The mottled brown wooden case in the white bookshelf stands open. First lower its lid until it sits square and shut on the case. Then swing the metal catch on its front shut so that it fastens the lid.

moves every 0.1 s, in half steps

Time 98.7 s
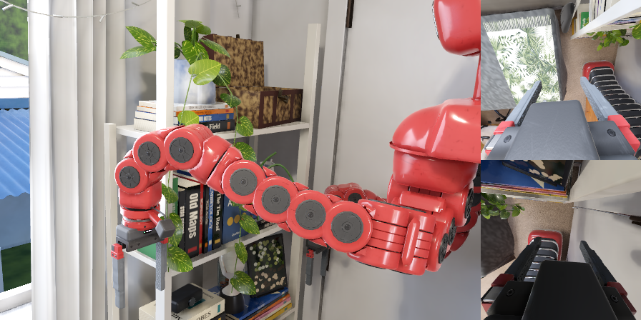C513 R569672580500600500565500576080e617610573 L458611436500600500565500576080e505548424

R503498500500500500460 L503496500
R490492490500498503460
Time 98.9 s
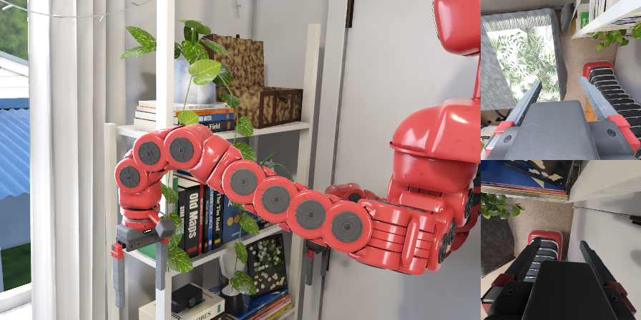C513 R569672580500600500565500576073e617610573 L458611436500600500565500576080e505548424

R472484471502496506460
R444470447502492513466 L504498499
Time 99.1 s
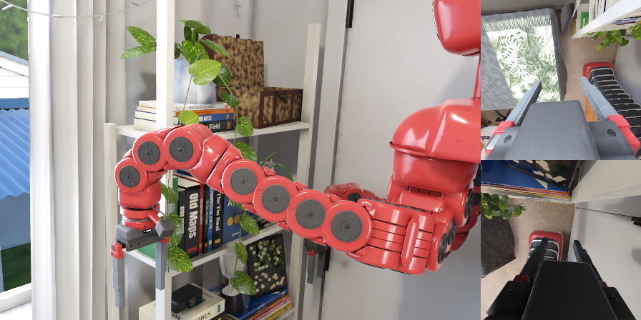C513 R567671578499600500564500577044e617610573 L458610436500600500565500576080e505548424

R420456425503490518500 L504498499
R407440410502486526500
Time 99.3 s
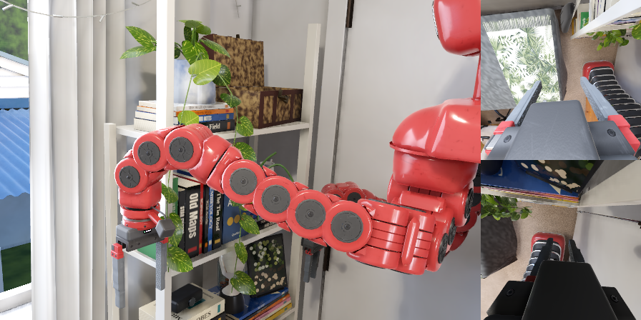C513 R561668572494600501562503578032e614609572 L458611436500600500565500576080e505548424

R400428404502484530500e452480475
R405414404502482533500
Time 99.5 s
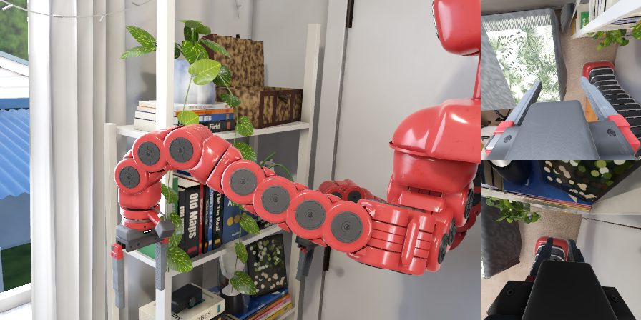C513 R553663565486599502559506581032e610608570 L458611435500600500565500576080e505548424

R410402407502482536500
R421388412500480537500e472454488
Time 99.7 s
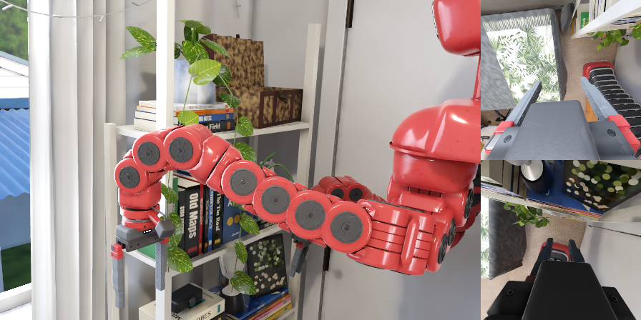C513 R546656558478597502554511584032e607606568 L458611436500600500565500576080e505548424

R429376420499480540500e480442497
R441368426501480539500e487432502
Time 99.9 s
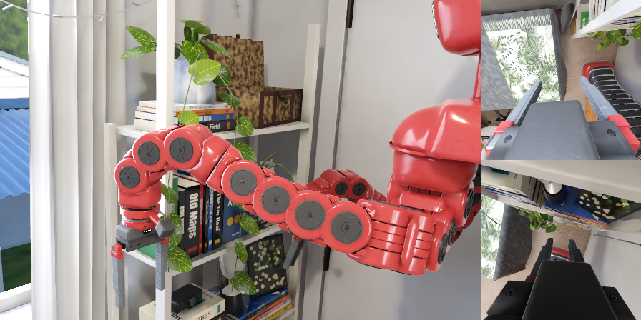C513 R541646552468595501548516586032e605602567 L458611436500600500565500576080e505548424

R452362434501480539500
R460354442502482536500
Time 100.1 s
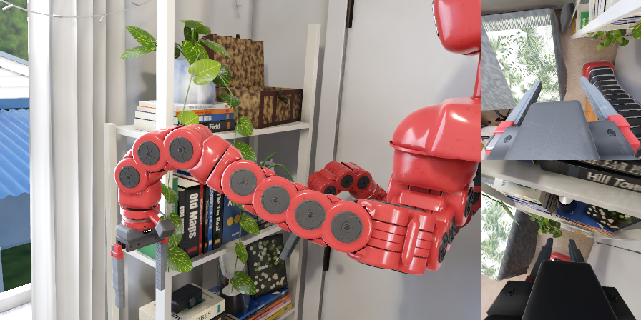C513 R537636547459591500542519589032e604597568 L458611436500600500565500576080e505548424

R468348446503482535500
R476344453504484532500e492400513
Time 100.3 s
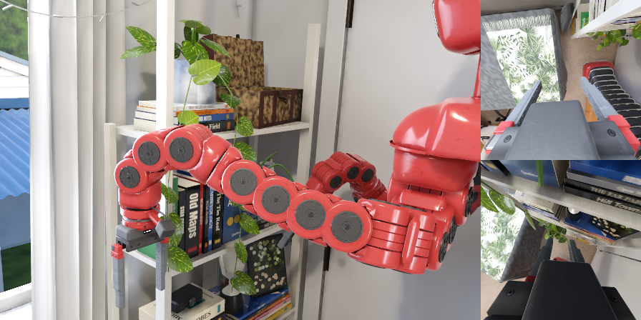C513 R535628544453588499538522590032e603592568 L458611436500600500565500576080e505548424

R481340460505484534500e500390517
R487340465506486532500e509386516
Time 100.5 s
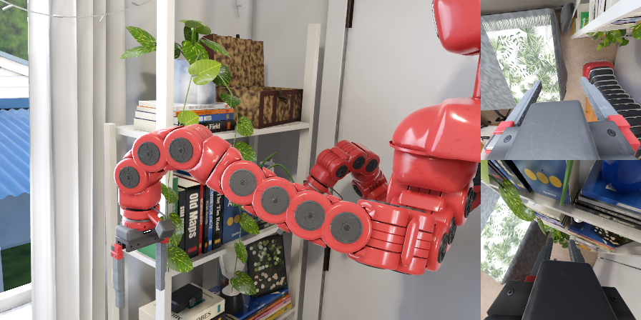C513 R533616541446584498532523592032e602584569 L458611436500600500565500576080e505548424

R491338467506486532500e507394510
R496336474509488533500e509394506
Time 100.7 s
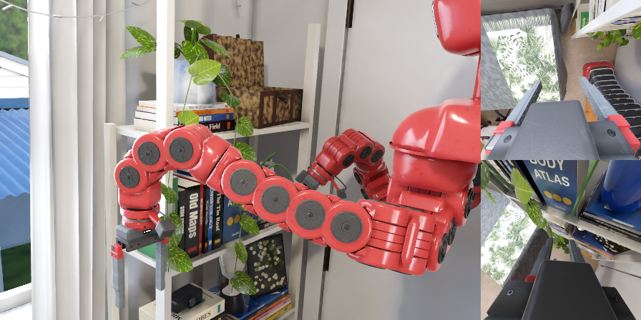C513 R532602538437578497526524594032e603575570 L458611436500600500565500576080e505548424

R496336478509490533500e510400503
R498336484510492535500e510404500
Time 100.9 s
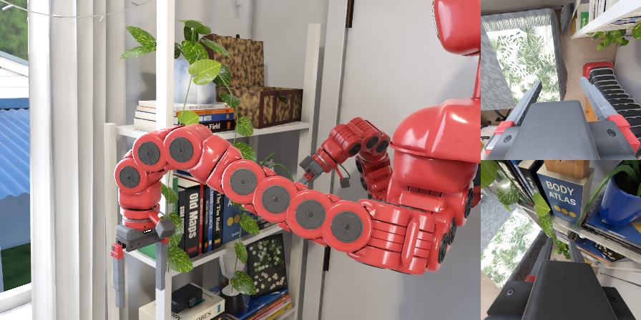C513 R531589536431573498522523595032e603567570 L458611436500600500565500576080e505548424

R497332490512494536500
R499332496513496538500
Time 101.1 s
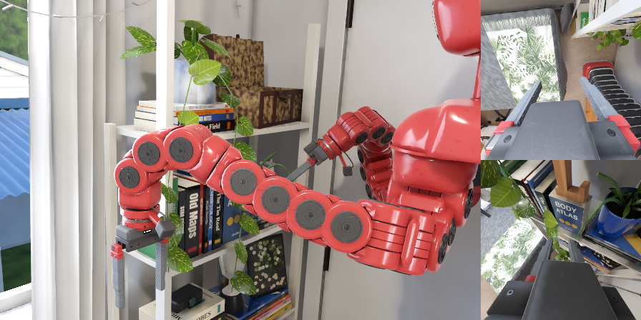C513 R531577535425566499518522596032e604560570 L458611436500600500565500576080e505548424

R501330502514498539500
R504330509517500540500
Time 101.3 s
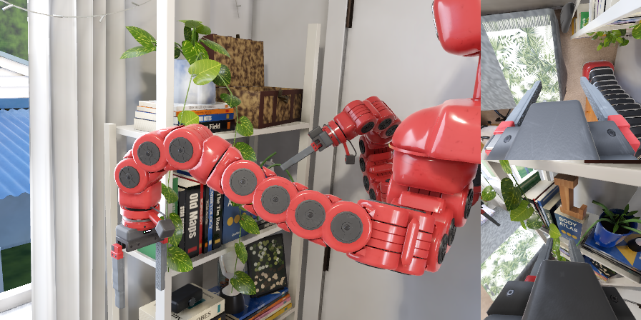C513 R530568535420561500516521596032e604554570 L458611436500600500565500576080e505548424

R506330515518502541500e528430494
R508330524518504541500e525438497
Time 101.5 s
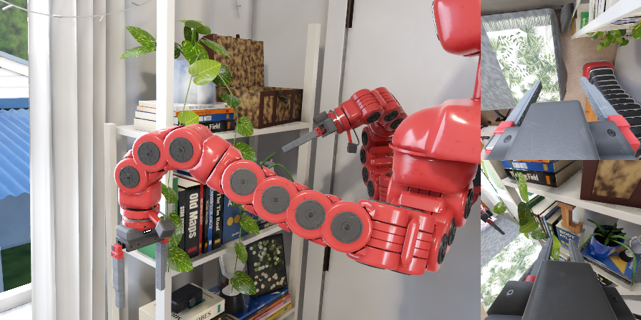C513 R530556536415552502514518597032e606548570 L458611436500600500565500576080e505548424

R509332533518506541500
R511334542518508541500
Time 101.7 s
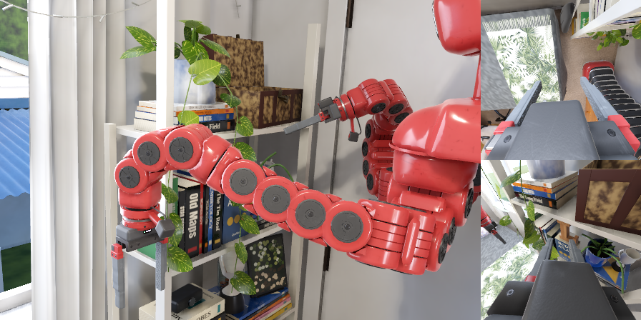C513 R531540538409541506513515598032e608543569 L458611435500600500565500576080e505548424

R509336553518510541500
R504338564518510541500
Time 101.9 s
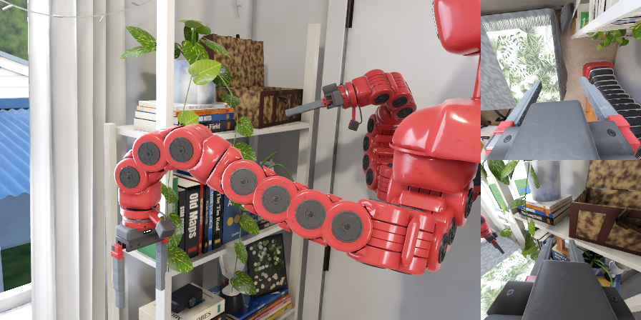C513 R531531541406533509514512598032e609540569 L458611436500600500565500576080e505548424

R498346576517512540500
R486352587518514539500e468498496
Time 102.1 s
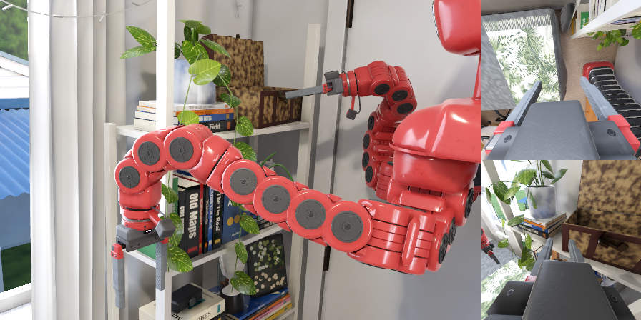C513 R531520545404524512515510598032e609538569 L458611436500600500565500576080e505548424

R478360598517518537500
R467370608518520534500
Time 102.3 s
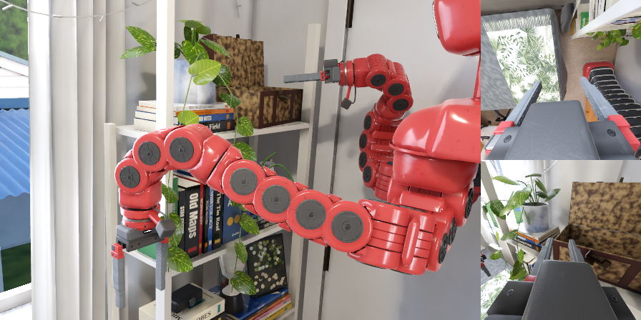C513 R528507554402512517518506598032e606538568 L458611436500600500565500576080e505548424

R460382618515524531500
R454392623515528531500
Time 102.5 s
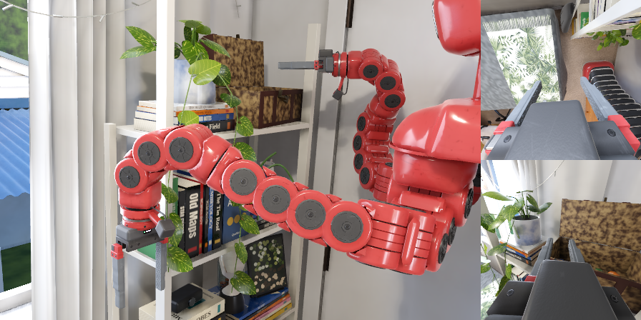C513 R525498562403504522522504597032e601539567 L458611436500600500565500576080e505548424

R450400628514530529500
R445408632514534527500
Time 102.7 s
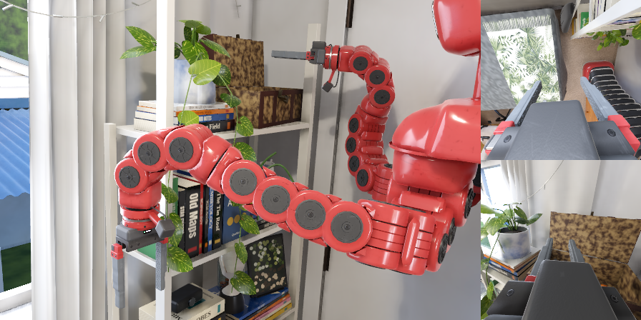C513 R521490571404496528528503596032e594540564 L458611436500600500565500576080e505548424

R442416634513536525500
R442426627513538521500
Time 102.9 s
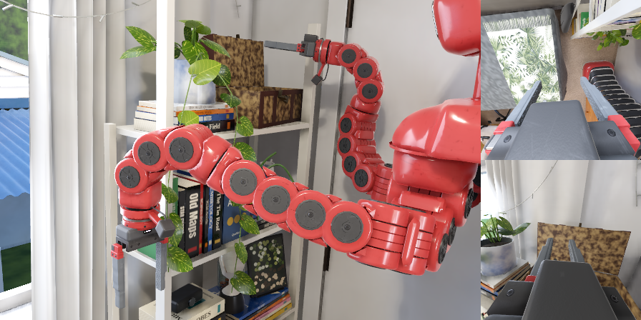C513 R516483581407489535535502594032e586539560 L458611436500600500565500576080e505548424

R442442614511538519500
R451458593509534513500
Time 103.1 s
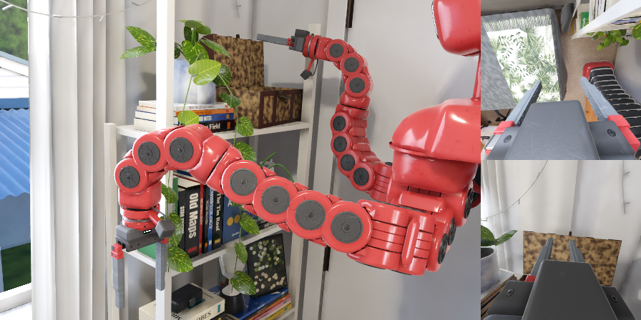C513 R512479587410485541541501591032e579538555 L458611436500600500565500576080e505548424

R464470569508528511500
R480478544508520507500
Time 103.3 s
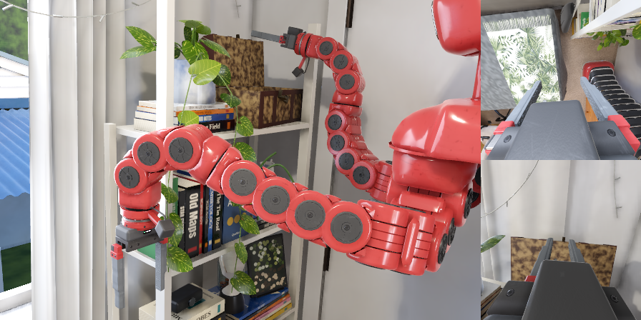C513 R508476594414481548549501587032e574537552 L458611435500600500565500576080e505548424

R490488527
hold
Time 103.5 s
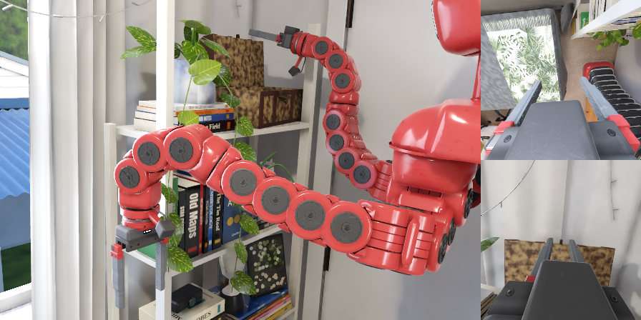C513 R507475596416480550552500586032e572536551 L458611435500600500565500576080e505548424

R501498509
R502498503501502502500
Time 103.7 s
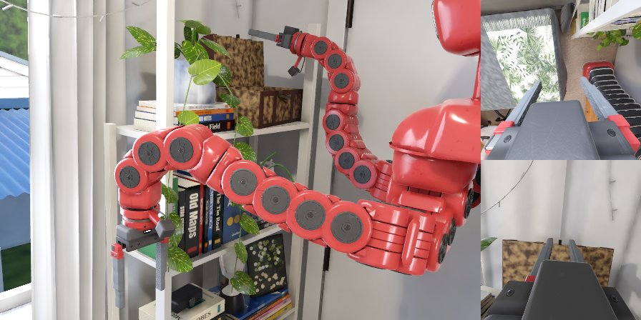C513 R507475596416480551552500585032e572536551 L458611436500600500565500576080e505548424

hold
hold
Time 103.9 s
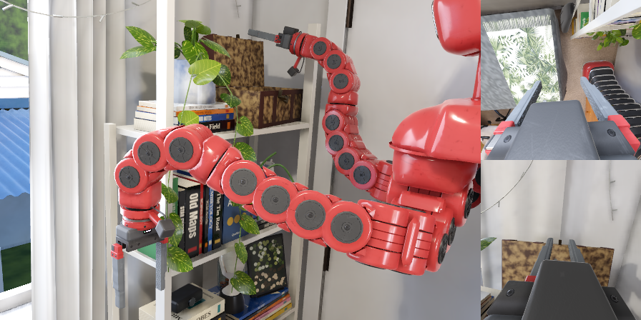C513 R507475597417479551552500585032e571537550 L458611436500600500565500576080e505548424

hold
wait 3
R510496503
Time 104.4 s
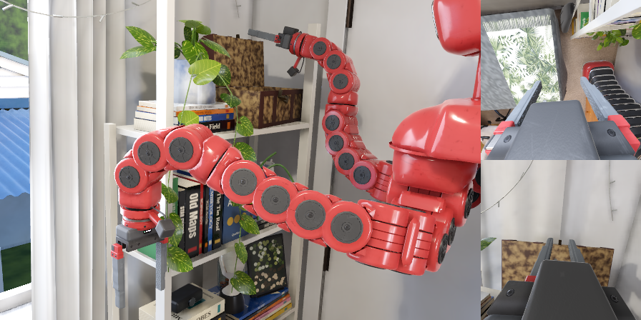C513 R507475597417479551553500585032e571537550 L458611436500600500565500576080e505548424

hold
hold
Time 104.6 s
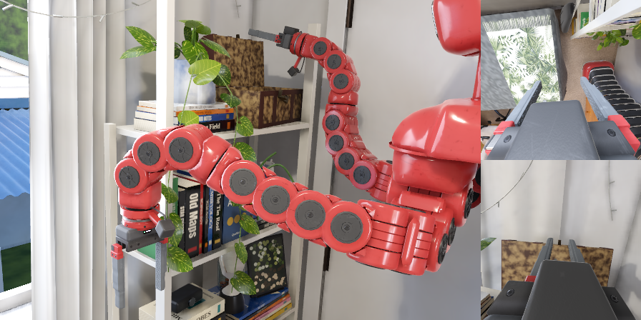C513 R507475597417479551553500585032e572537551 L458611436500600500565500576080e505548424

R508496501
hold
hold
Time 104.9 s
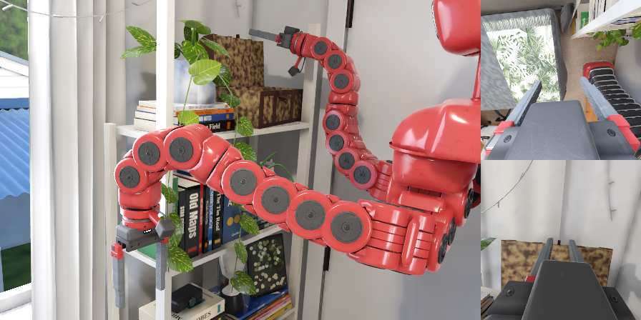C513 R507475597417479551553500585032e572537551 L458611436500600500565500576080e505548424

hold
R487500509
R469500518
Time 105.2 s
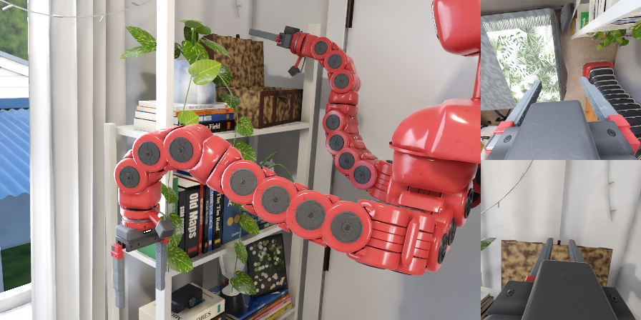C513 R507475597417479551553500585032e572537551 L458611436500600500565500576080e505548424

R450504529500498500500
R440506534
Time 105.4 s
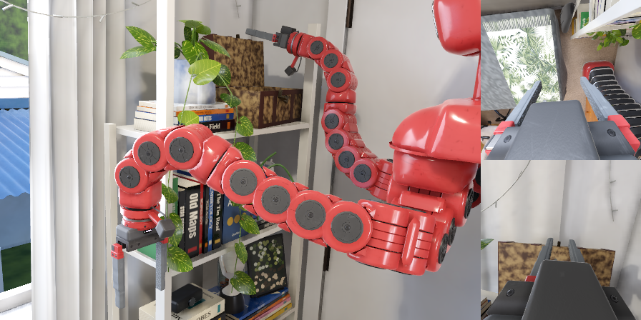C513 R504475599417479551552500585032e570536551 L458611436500600500565500576080e505548424

R446508532
R460506527e482500513
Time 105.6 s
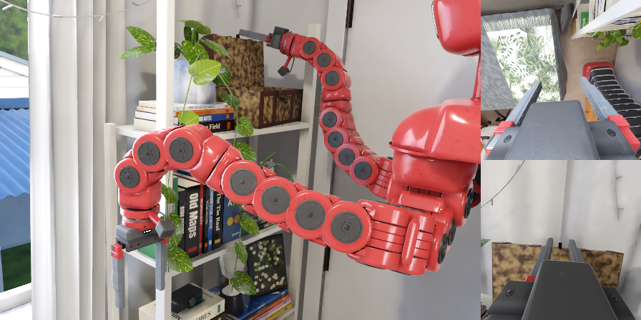C513 R499476602416479551552500586032e569535551 L458611436500600500565500576080e505548424

R476504518
R488500511
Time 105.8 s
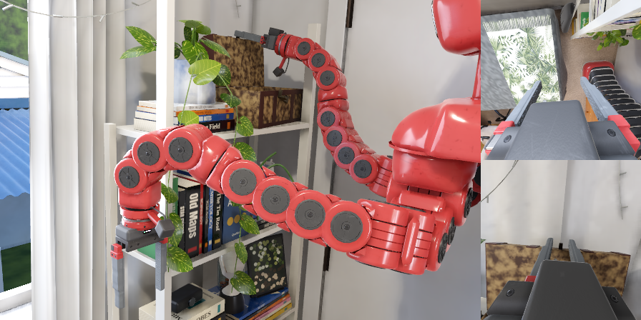C513 R496476603416479551552500586032e568535552 L458611436500600500565500576080e505548424

hold
hold
